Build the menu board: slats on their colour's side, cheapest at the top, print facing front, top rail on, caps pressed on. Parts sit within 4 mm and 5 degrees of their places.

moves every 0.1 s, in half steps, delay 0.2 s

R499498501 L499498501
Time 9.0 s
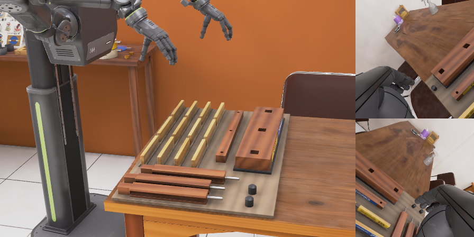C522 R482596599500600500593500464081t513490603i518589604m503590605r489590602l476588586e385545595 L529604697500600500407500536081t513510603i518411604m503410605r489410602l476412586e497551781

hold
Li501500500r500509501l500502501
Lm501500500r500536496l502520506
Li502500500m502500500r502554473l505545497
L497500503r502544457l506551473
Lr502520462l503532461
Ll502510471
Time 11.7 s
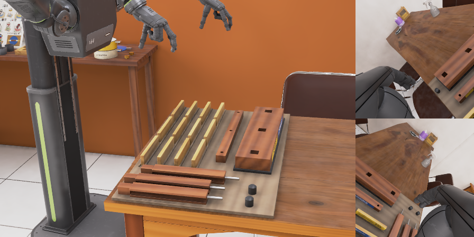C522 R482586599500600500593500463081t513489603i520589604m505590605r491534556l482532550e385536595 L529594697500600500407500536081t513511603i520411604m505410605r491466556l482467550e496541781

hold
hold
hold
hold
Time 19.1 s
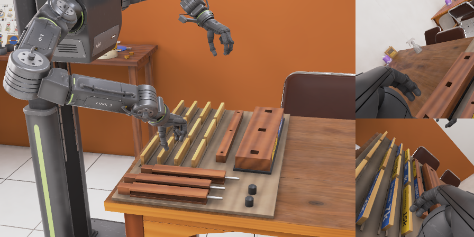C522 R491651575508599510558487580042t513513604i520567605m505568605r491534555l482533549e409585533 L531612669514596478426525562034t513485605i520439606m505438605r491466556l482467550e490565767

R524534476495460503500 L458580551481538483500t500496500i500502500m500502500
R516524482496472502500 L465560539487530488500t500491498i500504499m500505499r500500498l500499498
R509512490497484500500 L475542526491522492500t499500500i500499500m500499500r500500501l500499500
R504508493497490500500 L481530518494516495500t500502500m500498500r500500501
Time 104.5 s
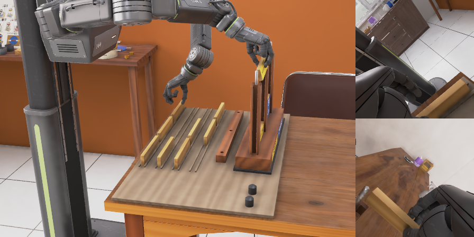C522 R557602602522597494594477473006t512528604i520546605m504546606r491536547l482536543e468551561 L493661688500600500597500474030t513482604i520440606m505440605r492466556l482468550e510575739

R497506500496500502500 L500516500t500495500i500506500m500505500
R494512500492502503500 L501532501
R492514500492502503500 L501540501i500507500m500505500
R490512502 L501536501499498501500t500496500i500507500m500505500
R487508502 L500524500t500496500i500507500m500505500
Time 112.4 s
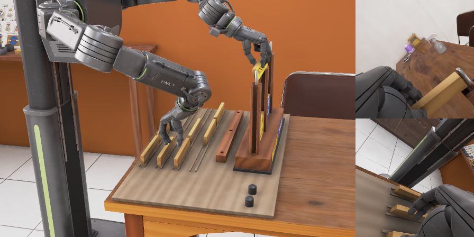C522 R490654582506600499423505564031t513518604i520561606m505561605r492534555l482533550e449572542 L556602601525596493407526527006t513473605i521455606m505454605r492464547l482465543e513557687

hold
hold
R499498501
hold
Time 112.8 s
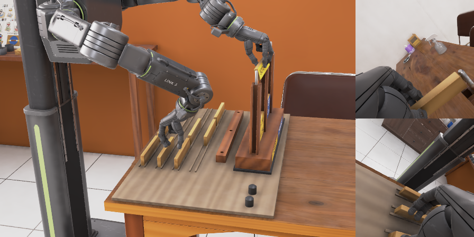C522 R490655582506600499418506558031t513518604i520561606m505561605r492534555l482533550e452571544 L556602601526596493407527527006t513473605i521455606m505454605r492464547l482465543e513557686

hold
hold
R499498504 L499498504
hold
L499498504
R499498504
hold
L499498504
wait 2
L498502506500496500500
L496506507497492500500
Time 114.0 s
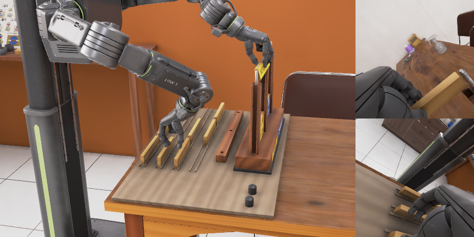C522 R490655582506600498418506558031t513518604i520561606m505561605r492534555l482533550e453571544 L557602601526596493407527527006t513473605i521455606m505454605r492464547l482465543e513558686

L496508507497492500500
L496508507
L495508506
L492508506500498500500
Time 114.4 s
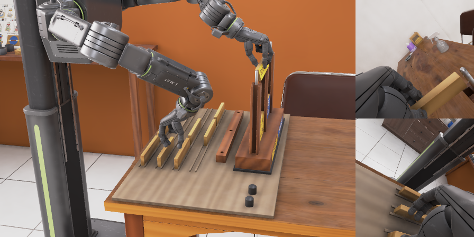C522 R490655582506600498418506558031t513518604i520561606m505561605r492534555l482533550e453571544 L556603601526596493407527524006t513473605i521455606m505454605r492464547l482465543e513558686

L489506506
L486506506e500498497
L486504506
L486504506501500501500
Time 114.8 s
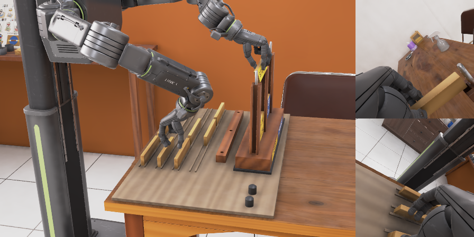C522 R490655582506600498418506558031t513518604i520561606m505561605r492534555l482533550e453571544 L555605602526596493406527523006t513473605i521455606m505454605r492464547l482465543e513559686

R499498501 L492504506502500507500
L499506504505500515500
L508512500507500525500
L513518498510500533500
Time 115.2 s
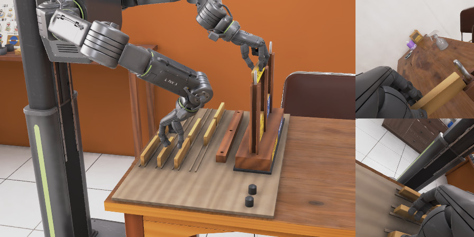C522 R490655582506600498418506558031t513518604i520561606m505561605r492534555l482533550e453570544 L554606603524597494406525523006t513473605i521455606m505454605r492464547l482465543e513558687

L514530496511500536500
L513542498509500535500
L508572500506502524500
L504600501e494552476
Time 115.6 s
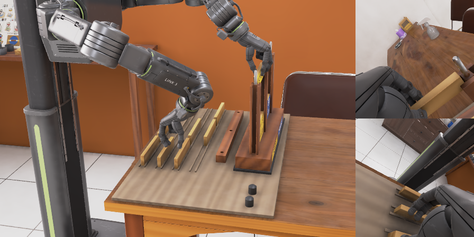C522 R490655582506600498418506558031t513518604i520561606m505561605r492534555l482533550e453570544 L555609602507600499403507523006t513473605i521455606m505454605r492464547l482465543e512560683

L500624503500500506500
L497632503
L496616504
L496592504
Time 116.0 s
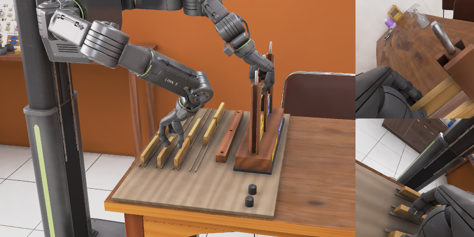C522 R490655582506600498418506558031t513518604i520561606m505561605r492534555l482533550e453570544 L556625602499600501403498524006t513473605i521455606m505454605r492464547l482465543e511567680

L496556504
L497528503
hold
hold
